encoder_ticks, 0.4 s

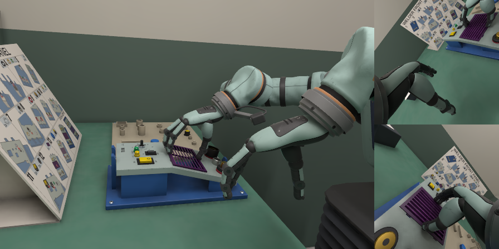R joints 81 54 -50 124 69 -108 106, 577 -97 64, 27 3 -96, 96 11 28, 57, tips 12 4 105, 20 74 105, 5 74 104. L joints 120 76 -83 132 97 -87 105, 502 133 105, 0 0 -100, -99 15 -1, 81, tips 13 10 103, 17 -88 105, 3 -88 105. Torso joints 104. Base. Camera 661 447 294, -15 -94 -29, -99 13 7
2974,2667,1477,3460,2831,821,3253,57,12,4,105,20,74,105,5,74,104,3412,2913,1107,3548,3154,1063,3242,81,13,10,103,17,-88,105,3,-88,105,104,0,0,2048

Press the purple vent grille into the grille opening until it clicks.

2962,2662,1471,3446,2814,840,3239,58,13,5,105,20,74,105,5,74,106,3412,2911,1108,3541,3156,1064,3237,81,13,10,103,17,-88,105,3,-88,105,103,0,0,2048
